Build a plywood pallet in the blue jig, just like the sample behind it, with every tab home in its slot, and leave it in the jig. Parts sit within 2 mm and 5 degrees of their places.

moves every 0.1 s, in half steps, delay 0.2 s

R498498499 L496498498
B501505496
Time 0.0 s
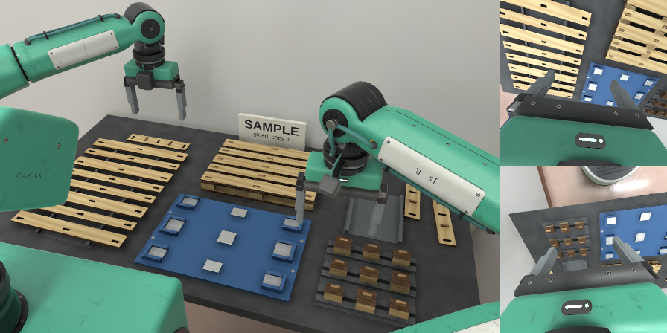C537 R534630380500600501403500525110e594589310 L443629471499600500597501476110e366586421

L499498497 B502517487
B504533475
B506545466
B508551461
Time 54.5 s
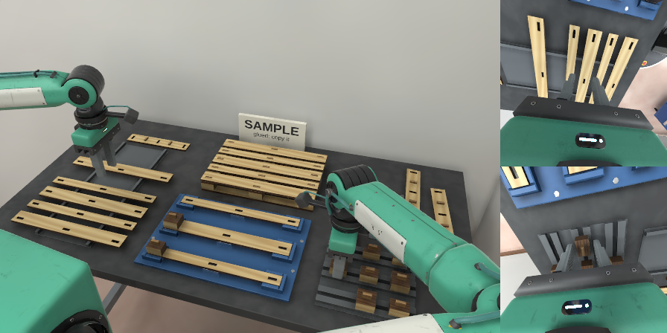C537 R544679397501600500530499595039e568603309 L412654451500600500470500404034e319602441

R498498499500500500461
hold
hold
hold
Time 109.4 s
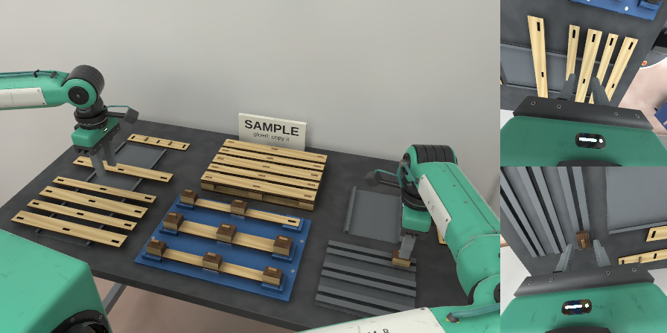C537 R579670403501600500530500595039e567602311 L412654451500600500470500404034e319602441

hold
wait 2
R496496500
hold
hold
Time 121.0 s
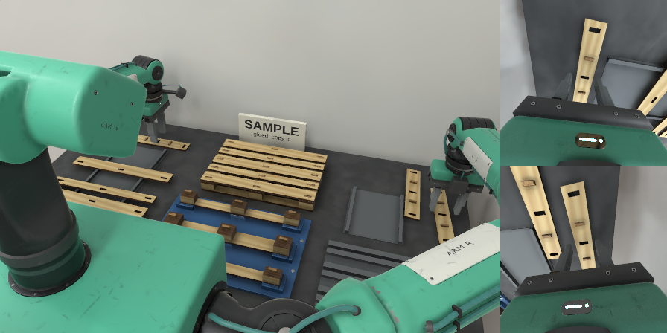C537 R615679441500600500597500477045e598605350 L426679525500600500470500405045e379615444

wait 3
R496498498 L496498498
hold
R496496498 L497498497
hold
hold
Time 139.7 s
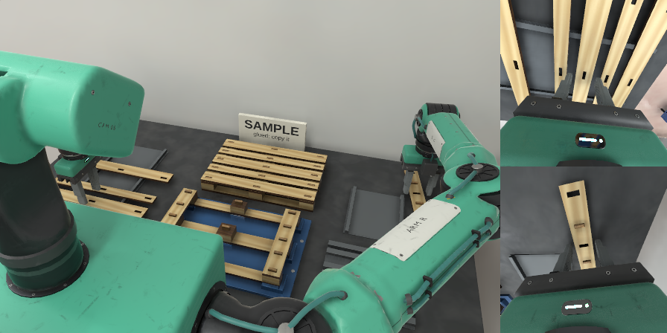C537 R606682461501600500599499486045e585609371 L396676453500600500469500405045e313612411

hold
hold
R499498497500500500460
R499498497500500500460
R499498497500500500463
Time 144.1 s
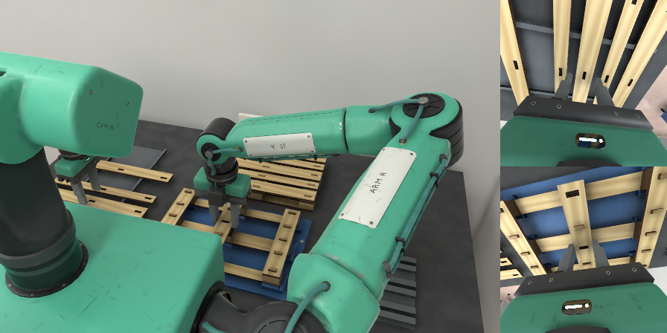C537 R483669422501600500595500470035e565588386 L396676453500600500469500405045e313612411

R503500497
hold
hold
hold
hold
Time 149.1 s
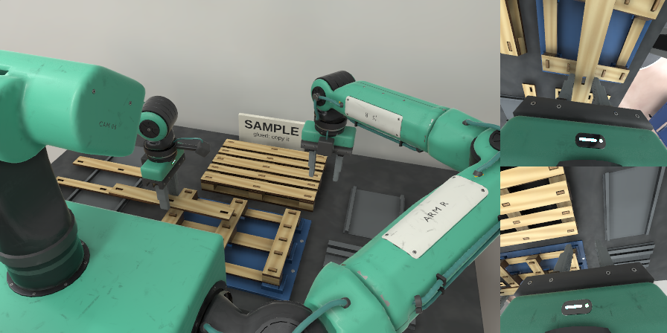C537 R543655446500600500595500470045e587589364 L454663431499600500470500405035e362605441

R572494530 L593504465
R550494521 L585510468
R524494510 L557520478
L527530487
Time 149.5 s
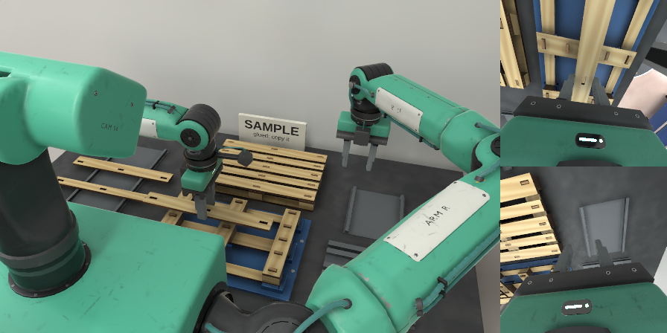C537 R563654454500600500595500470045e588592364 L475664424499600500470500405035e385604444

L506520496
hold
L498498499500498500500
hold
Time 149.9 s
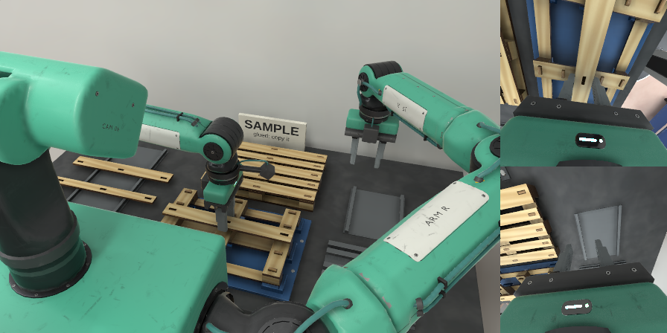C537 R566654456500600500595500470045e587592364 L484669420499600500470500405035e394608444

hold
R498498499
L496498498
hold
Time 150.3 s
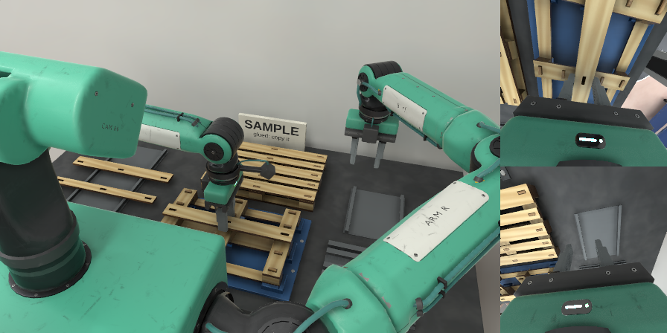C537 R566654456501600501595500470045e587592364 L484669420499600500471500404035e395608444

hold
hold
R494496498 L496498498
R492496499
L496498500
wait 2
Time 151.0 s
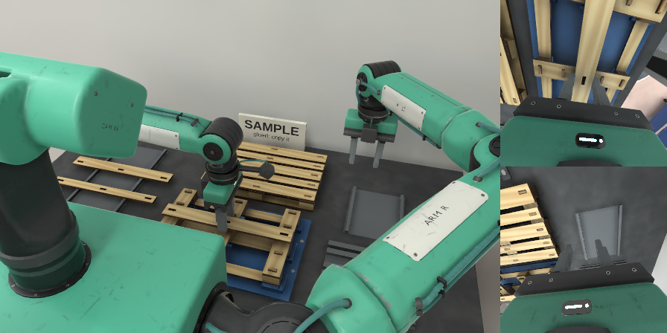C537 R566654456501600501595500470045e587592364 L483669420499600500471500404035e394608444

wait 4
L497504497
L497508497
L498506499
L498504499
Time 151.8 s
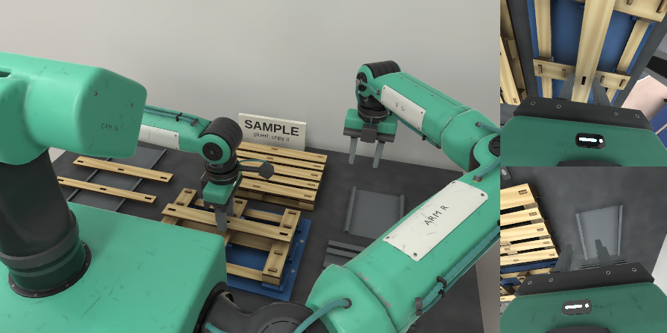C537 R566654456501600501595500470045e587592364 L483669421499600500471500404035e394608444

L498504499
L496504498
L496508498
L499510497
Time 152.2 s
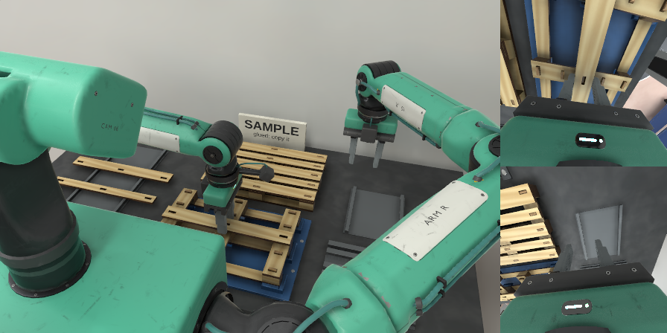C537 R566654456501600500595500470045e587592364 L483671421499600500471500404035e394609445

R498498499 L499508497
hold
L496504498500500500500
hold
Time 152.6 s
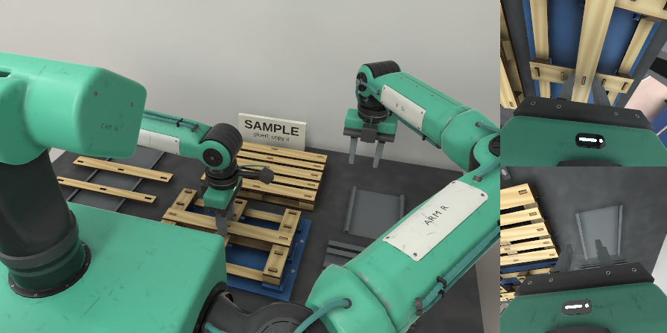C537 R566654456501600501595500470045e587592364 L483672421500600500471500404035e394610445

L496504498500500500510
hold
hold
hold
L498496499
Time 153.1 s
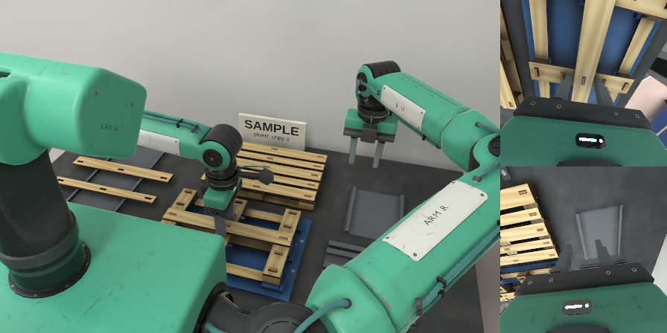C537 R566654456501600500595500470045e587592364 L483672420500600500471500404045e394610445

L496478500
L488456504500500500489
L458454517e454474501
L430464534e425480499
L411480543e405490495
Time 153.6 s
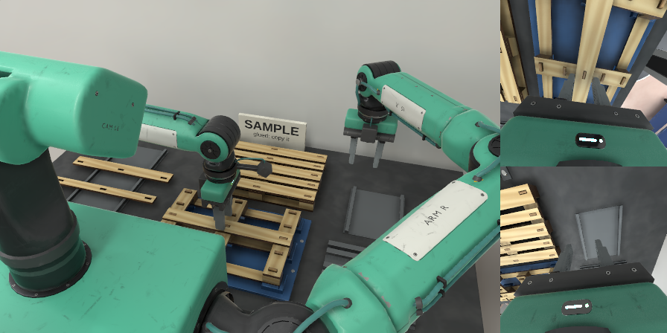C537 R566654456501600500595500470045e587592364 L481667421499600500470500404034e393608445

L403492546e396498489
Re495498507 L402498548
L404498549
L403500546
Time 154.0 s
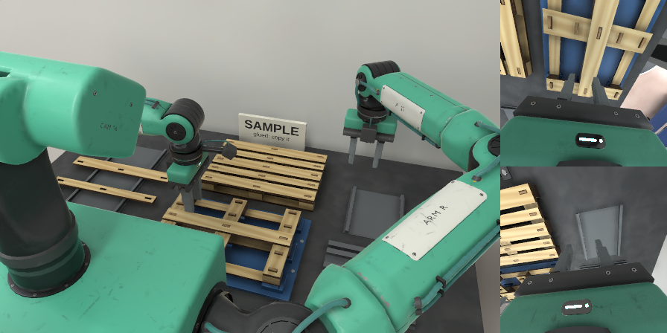C537 R565654456501600500595500470045e587592364 L462663431500600500471500404034e373605443

L403500546500500500500
L402498548
L404498549
L405498547e422502459
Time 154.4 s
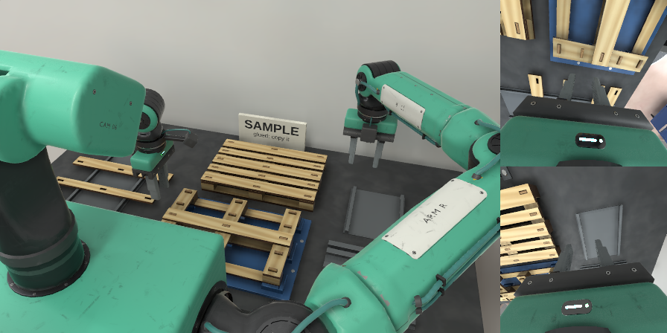C537 R566654456501600501595500470045e587591364 L441663442500600500470500404034e351606438

L405498547e429498457
L405498547e435502458
L405500547e442504457
L407506546
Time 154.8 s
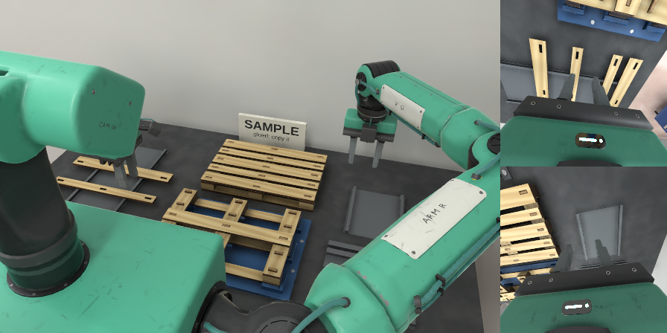C537 R565654456501600500595500470045e587591364 L421663453500600499470499405034e333607428

L416514541
L443528528
L471546512
L492550503
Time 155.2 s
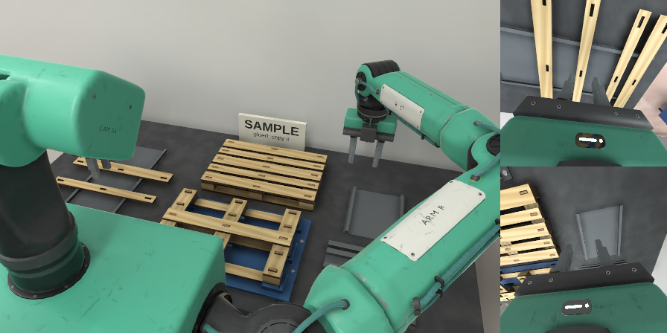C537 R565653456501600501595499470045e587591364 L402666463500600499471499404034e321608419

L500540500
L501522498
hold
hold
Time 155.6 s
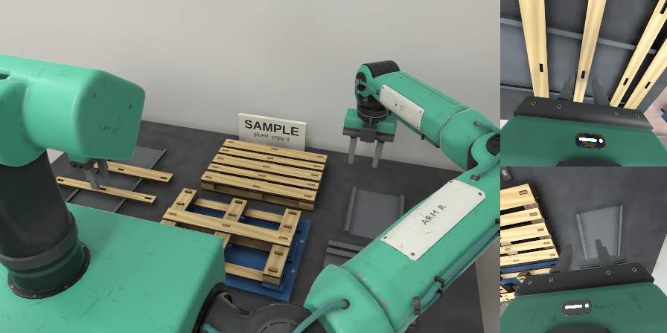C537 R565654456501600500595499470045e587591365 L400675464500600499470499405034e319612418

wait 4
L503498497
hold
hold
hold
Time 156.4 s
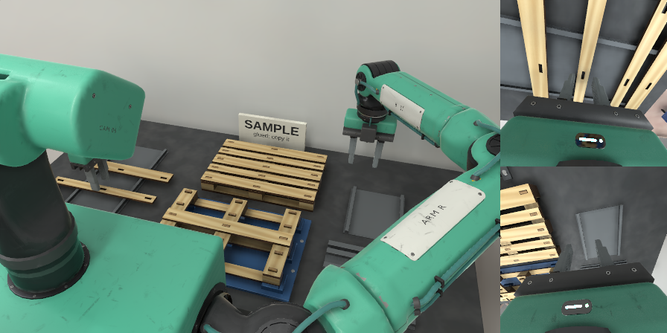C537 R565654456501600500595499470045e587591365 L400676464500600499470499404034e319612418

L501512498
L500526500e506500507
L500524500e507502505
L500512500
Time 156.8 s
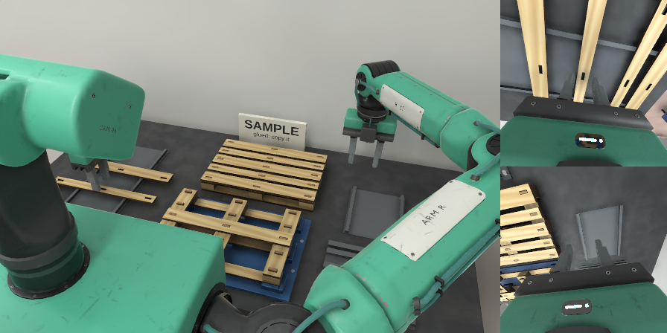C537 R565653456501600500595499470045e587591365 L400677464500600499470499404034e319613418

hold
hold
L499498497500500500466
hold
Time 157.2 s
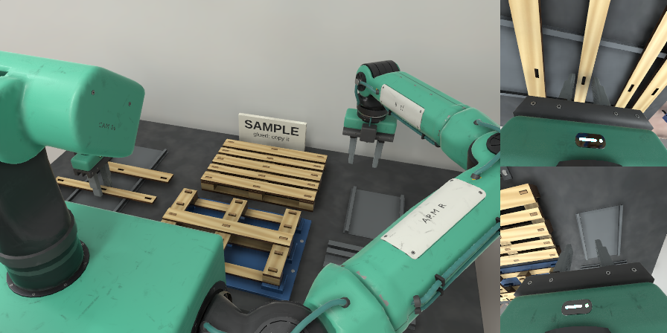C537 R565654456501600500595499470045e587591365 L400681464500600499470499404034e320613418

hold
L501498498
L501494498
L501474498
L502452496
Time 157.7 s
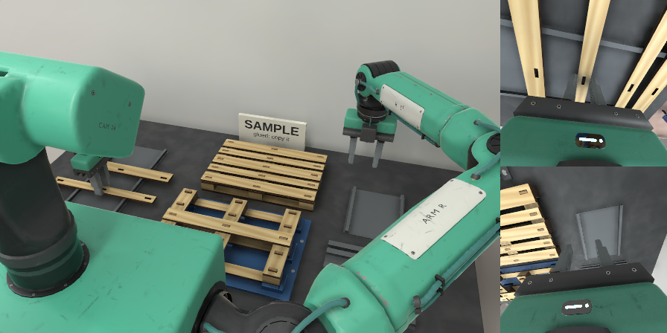C537 R565654456501600500595499470045e587591365 L400681464500600499470499404024e320613418

L504430495
L515422491
L544438482
L576464469e545480538
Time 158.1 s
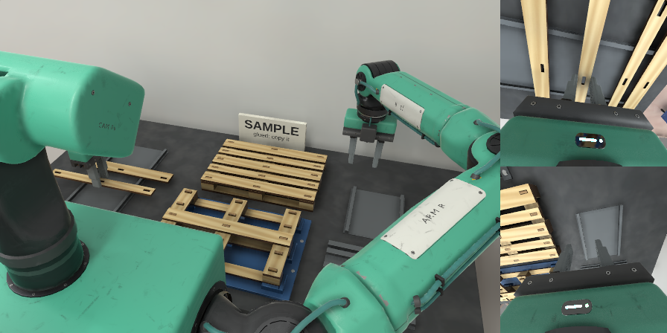C537 R565654456501600500595499470045e587591365 L400672464500600499471499404024e319611418

L593484463
L599494461
L599498459
L599498459
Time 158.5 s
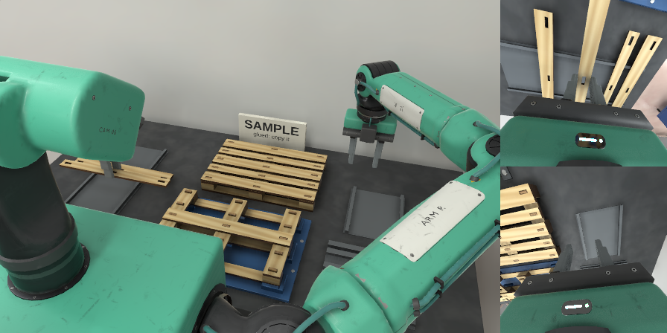C537 R565654456501600500595499470045e587592365 L414663458499600500471499404024e328607425

L599498459
L599498459e591492542
L599498461
L599498461
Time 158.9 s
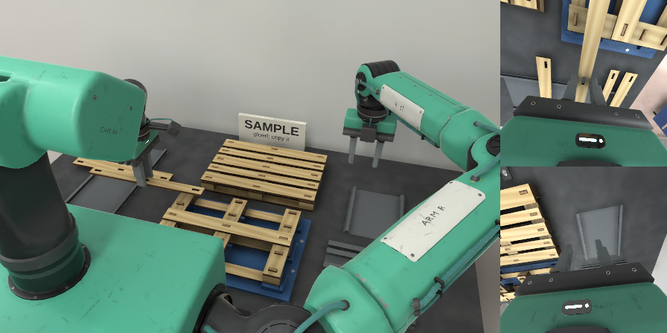C537 R565653456501600500595499470045e587592364 L436663450499600500471499404024e345606435

L599500461
L599498461
L597498460e603498517
L595500459e599496511
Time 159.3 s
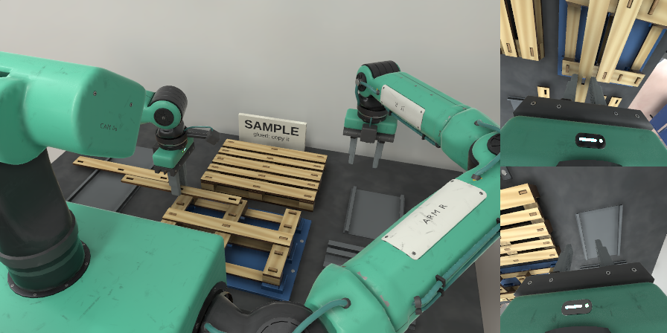C537 R566654456501600500595499470045e587591364 L458663441499600500471499404024e365605442

L592506462e593502506
L580516468e586510501
L552526478
L522532490
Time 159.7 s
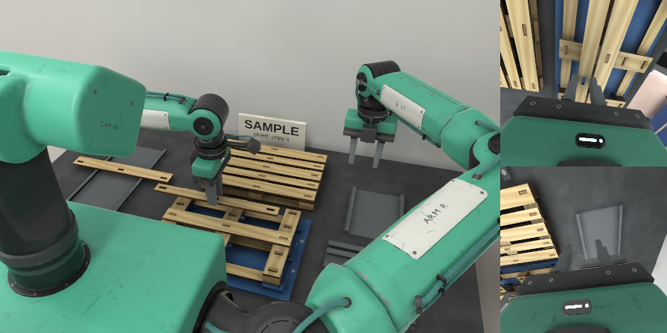C537 R566654456501600500595500470045e587591364 L479663433499600500471499404024e387605445

L503522497
hold
hold
hold
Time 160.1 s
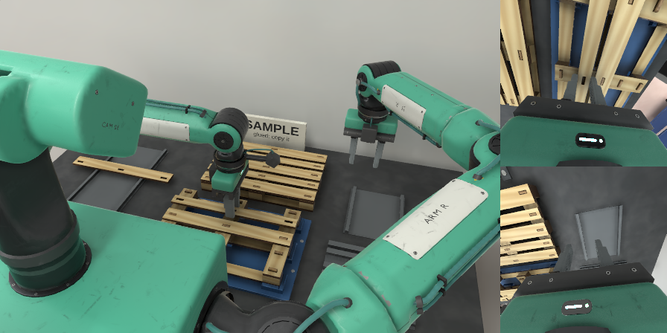C537 R566654456501600500595500470045e587591364 L487669430499600500471500404024e395608444

hold
hold
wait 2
L496498498
L494498498
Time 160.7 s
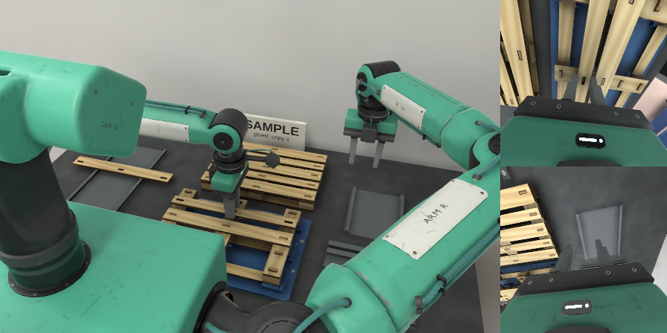C537 R566654456501600501595500470045e587591364 L487669430500600500470500404024e395608444

hold
hold
L498498499
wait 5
L498500499
hold
L498502499
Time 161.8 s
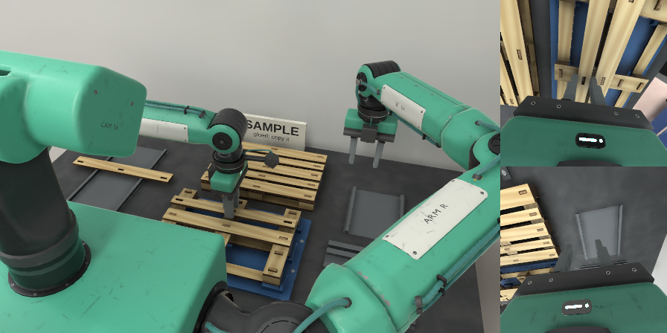C537 R566654456501600501595500470045e587591364 L486669430500600500470500404024e395608444

L498502499
L498502499
L498504499
L496508498
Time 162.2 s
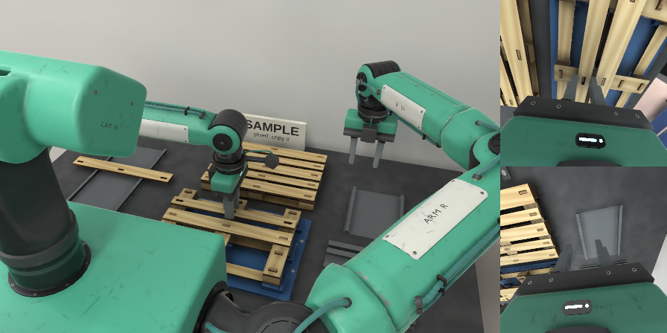C537 R566654456501600501595500470045e587591364 L486670430500600500470500404024e395609444

L496510498
hold
hold
L498502499500502500510
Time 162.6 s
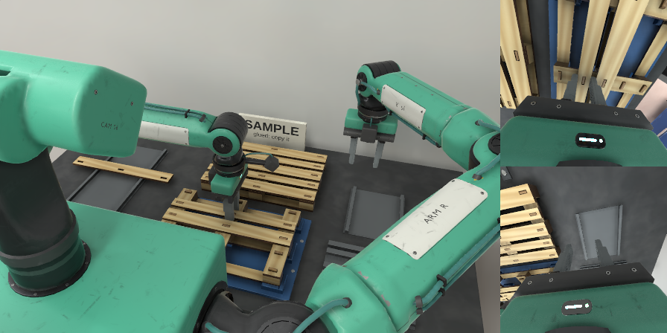C537 R566654456501600501595500470045e587591364 L486672430500600500470500405024e395610444

L498502499500502500503
L497502497500500500500
L498500495
L498492499
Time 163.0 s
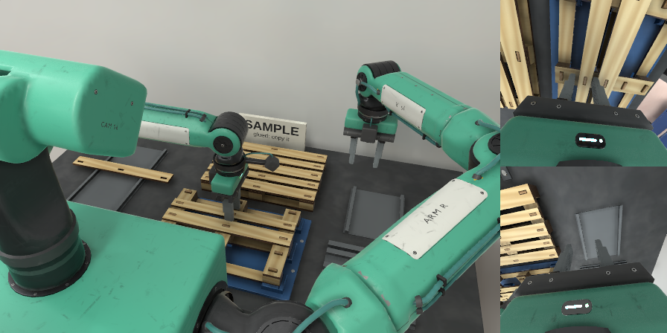C537 R566654456501600500595500470045e587591364 L487672431500600500470500405032e395610444

L498484499
L494474500
L485462500
L461460501500500500507
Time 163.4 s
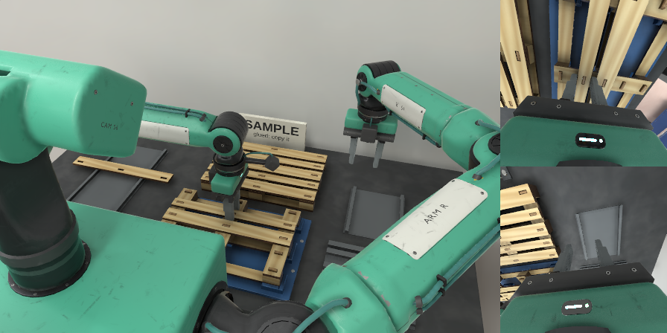C537 R566654456501600501595500470045e587591364 L486671431500600500470500405027e395609444

L427472504e431482499
L403484509
L394494510
L393498507500500500500
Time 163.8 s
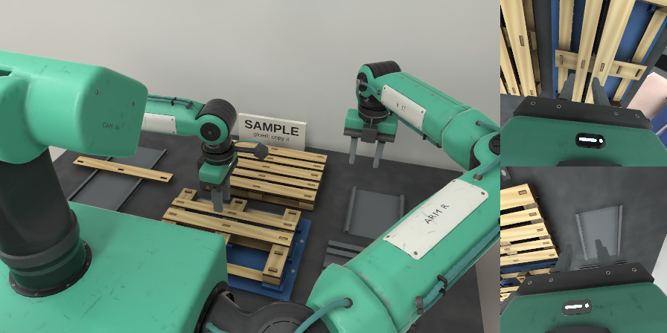C537 R566654456501600501595500470045e587591364 L478664431499600500470500405034e386605445

L393500507
L392498509e393498471
L394498510
L395498508
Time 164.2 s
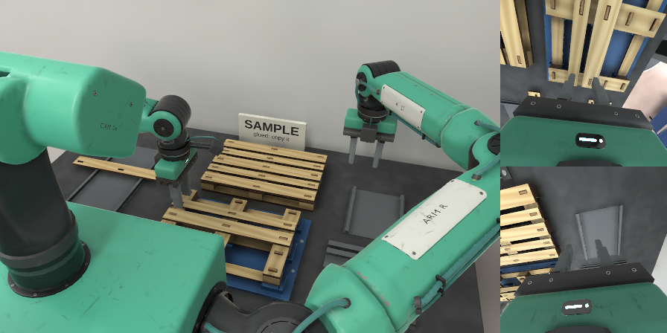C537 R566654456501600500595500470045e587591364 L455663434500600500470500405034e363606441

L395500508
L393498507
L393498507e409502438
L395498508e413500433
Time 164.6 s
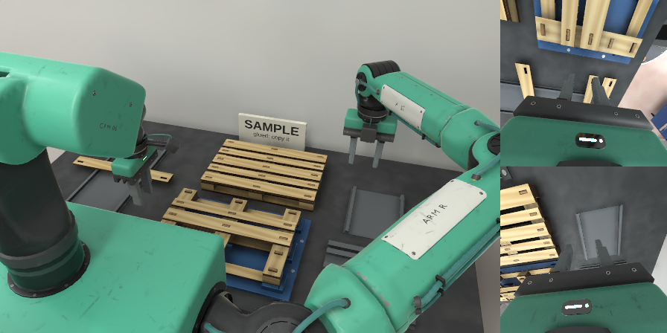C537 R565654456501600500595500470045e587591364 L432663436500600500470500405034e339606432

L397498509e416506431
L397502509
L401512509
L424524505
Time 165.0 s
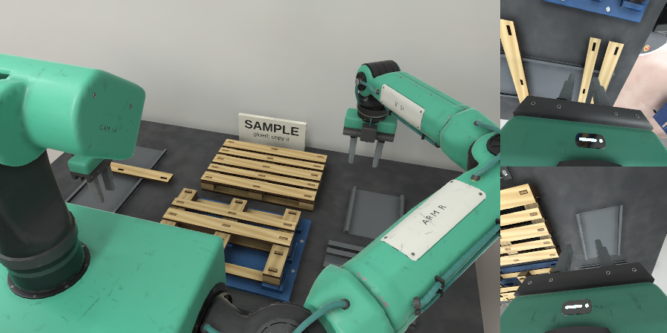C537 R565653456501600500595500470045e587591365 L409663438500600500470500405034e319607417

L455540503
L482548501
L496544500
L501530498
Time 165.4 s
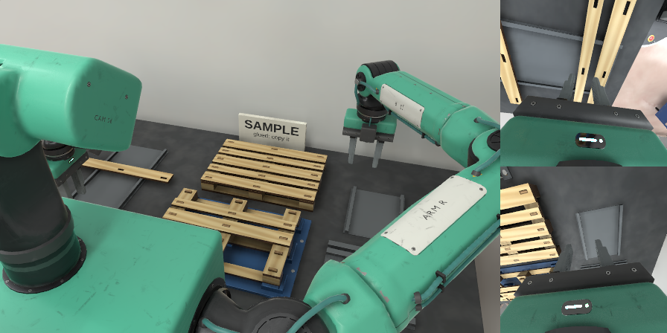C537 R565653456501600501595499470045e587590365 L393669440500600500470500405034e307610404

hold
hold
hold
hold
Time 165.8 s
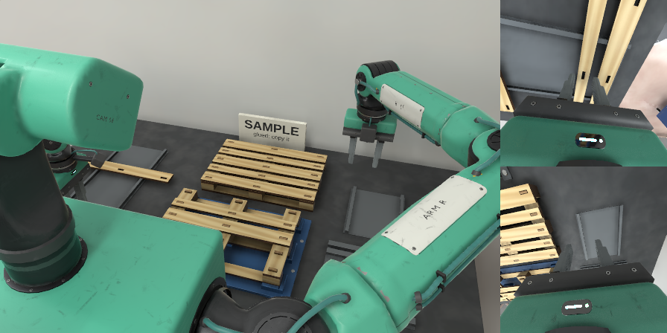C537 R565654456501600500595499470045e587590365 L392676440500600499470499405034e307612404

hold
hold
hold
L503498499
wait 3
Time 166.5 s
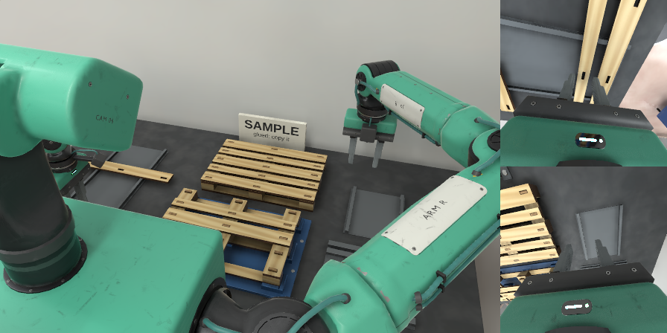C537 R565654456501600500595499470045e587590365 L393675440500600500470500405034e307612404

Re496510505 L501514498e503516503
L501528498
L499524497
L501512498
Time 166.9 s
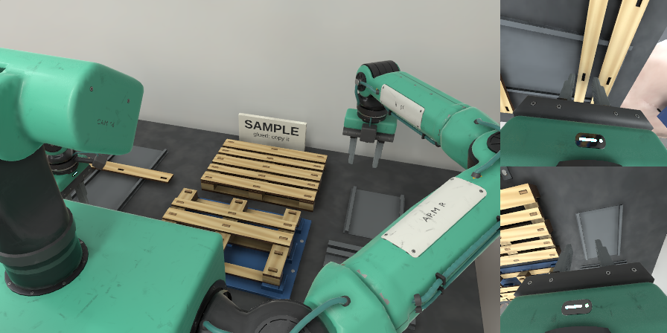C537 R565654456501600500595499470045e587591365 L393678440500600500470500405034e307613405

hold
hold
L499498497500498500466
hold
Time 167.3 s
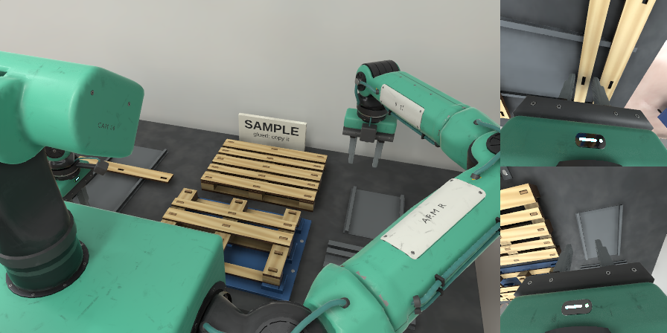C537 R565653456501600500595499470045e587591365 L393681440500600500470500405034e308614405

hold
hold
L501494498
L501476498
L501452498
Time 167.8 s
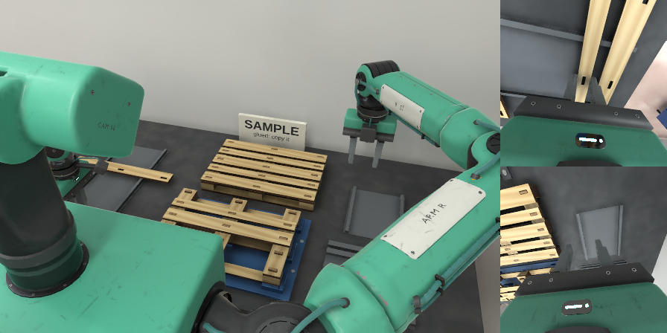C537 R565654456501600500595499470045e587591365 L393681440500600499471499404024e307614405

L506430496
L514422493
L544438483
L576464473e551484560
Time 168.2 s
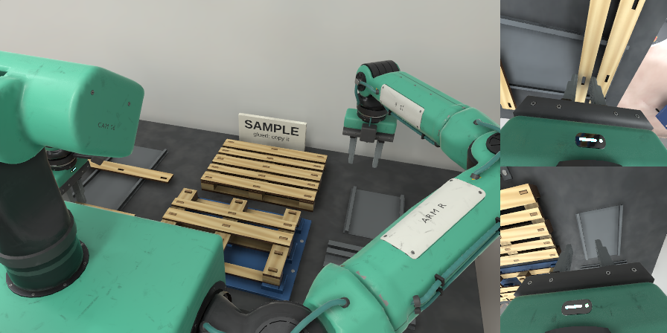C537 R565654456501600500595499470045e587591365 L393672440500600500471500404024e307613404

L596484468
L601494466
L602498464
L602498464
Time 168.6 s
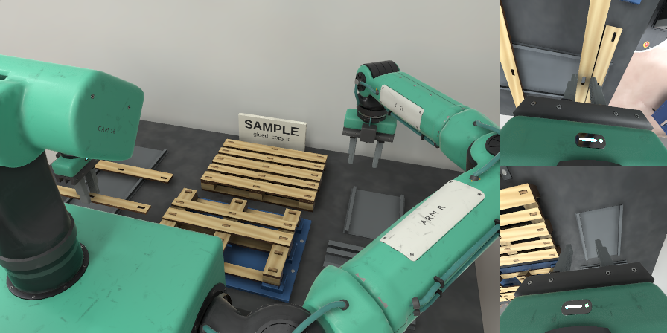C537 R565654456501600500595499470045e587592365 L407663435499600500471500404024e317609415

L602498464e598492567
L602498464
L602498464
L600498463
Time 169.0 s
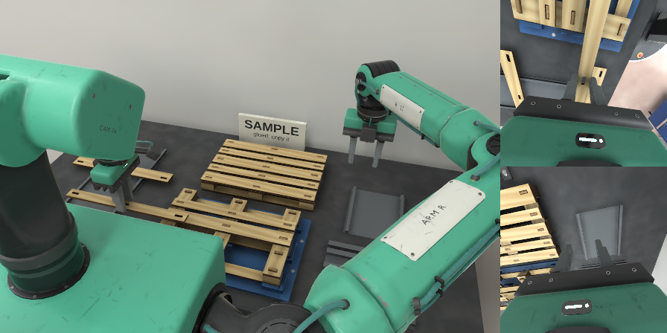C537 R565653456501600500595499470045e587591365 L429663428499600500471500404024e337608431

L601498466
L601498466
L599498465e612494523
L597500465
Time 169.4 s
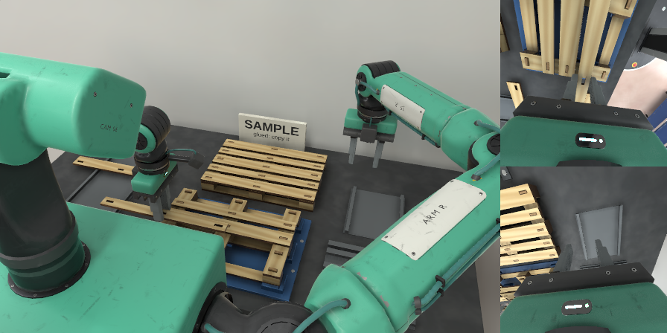C537 R566654456501600500595499470045e587591365 L452663421499600500471500404024e362608441

L592506467
L581516471
L553528481
L524534490
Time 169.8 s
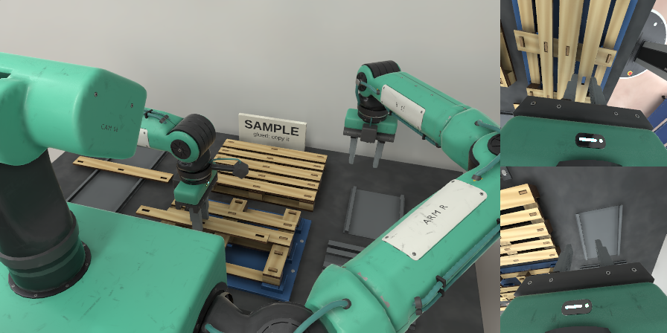C537 R566654456501600501595500470045e587591364 L473663413499600500471500404024e386607445

L503522497
hold
hold
hold
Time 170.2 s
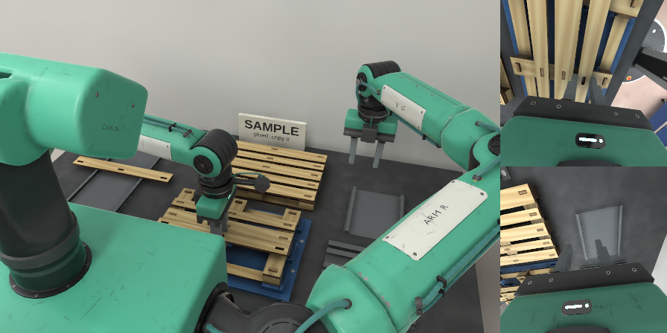C537 R566654456501600500595500470045e587591364 L481669411500600500471500404024e395611444

hold
hold
hold
hold
